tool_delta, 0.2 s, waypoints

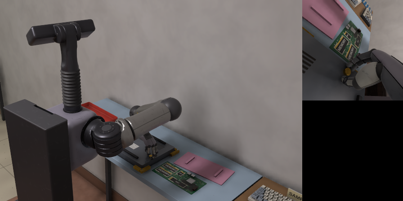R 23 949 1435, 0 100 0, 57 0 -83, 22, tips 12 22 104, 20 56 105, 5 56 105, -8 34 55. Base. Camera 991, 1 43 90, 100 -3 0

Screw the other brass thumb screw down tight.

R501500501500499505493t500504500i500495500m500496500r500500500
